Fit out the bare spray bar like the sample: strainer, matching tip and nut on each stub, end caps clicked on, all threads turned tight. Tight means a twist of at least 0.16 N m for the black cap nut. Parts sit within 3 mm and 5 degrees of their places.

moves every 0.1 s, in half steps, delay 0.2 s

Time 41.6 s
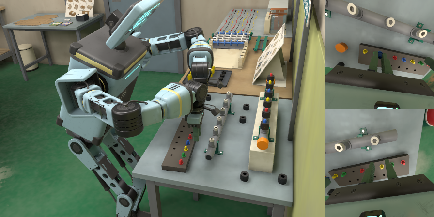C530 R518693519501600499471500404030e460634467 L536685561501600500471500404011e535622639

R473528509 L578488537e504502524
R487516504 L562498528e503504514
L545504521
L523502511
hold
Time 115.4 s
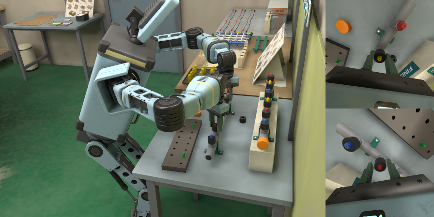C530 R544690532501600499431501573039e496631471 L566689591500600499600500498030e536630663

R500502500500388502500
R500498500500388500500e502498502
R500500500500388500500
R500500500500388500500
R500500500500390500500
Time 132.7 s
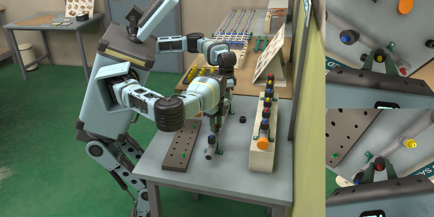C530 R544691532501600499586500551030e496632471 L566691592500600499519501598030e537636663

R498502498502610498500 L500502500500608500500
R498502498500570498500 L500502500500568500500
L500502500500524500500
L500502500500504500500
hold
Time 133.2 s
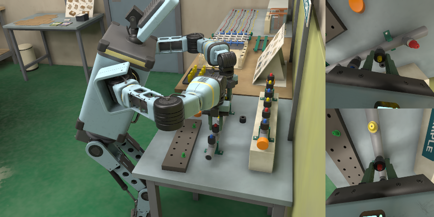C530 R544691532501600500595499469030e496631471 L566691592500600499586500551030e537637663

R500500498500498500510 L500502500500496500510
R500500500500484500509 L500502500500484500509
R500500500500464500500 L500500500500466500500e500494502
R500500500498432500500 L500498500500434500500
R500500500498406500500e502498502 L500498500500406500500
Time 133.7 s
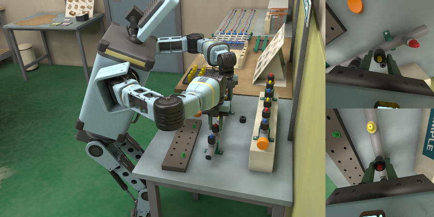C530 R544691532501600500597499477030e496631471 L566691592500600499582500557039e537637663

R500500500500392500500 L500500500500394500500
R500500500500388500500 L500500500500392498500
R500502500500390500500e500500500 L500502500500392500500e500496502
R500500500500390500500 L500498500500392500500
R500500500500390500500 L500498500500392500500
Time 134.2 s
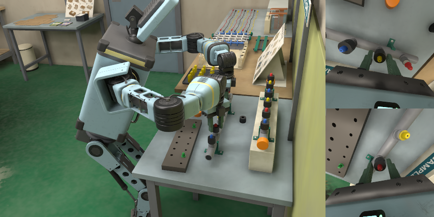C530 R544691532501600499577500563039e496631471 L566691591501600499506501600039e537636663

R500500500498388500500 L500500500500392500500e500498500
R500500500498388502500 L500502500500392500500
R500500500500390502500e500496500 L500500500500392500500
R500500500500390500500 L500500500500392500500
R500500500500390500500 L500500500500392500500e500494498
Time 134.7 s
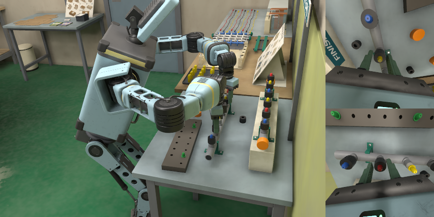C530 R544691532500600499484501599039e496632471 L566691592501600500418501557039e537636663

R500500500500390500500 L500500500500394500500
R500500500500390500500 L500498500500394498500
R500500500500390500500e500498500 L500500500500392500500e498496504
R500500500500390502500 L500500500498392500500
R500500500498390500500 L500500500500392500500
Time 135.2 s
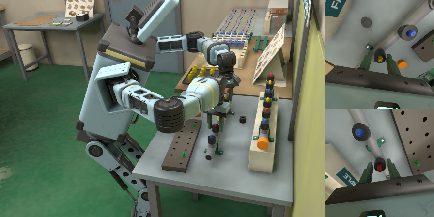C530 R544691532501600500406501535039e496632471 L566691592501600500408501460039e537635663

R500500500498390500500 L500502500500392500500e500498500
R500500500500390502500e502498502 L500500500500394500500
R500500500500394502500 L500500502500398500500
R500500500500422500500 L500498500498424500500
R500502500500456500483 L500502500498456500483
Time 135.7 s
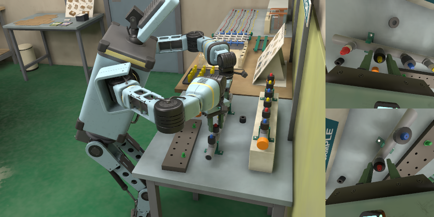C530 R544690532500600499422500437039e496633471 L566691592500600500486500401039e537634663

R500500500500492500500 L500500500500490500500
R500500500500522500500 L500500500500522500500
R500500498500560500500e500494500 L500500500500558500500e500496500
R500500498500590500500 L500500500502586500492
R500500498500606500500 L500500500502600500500
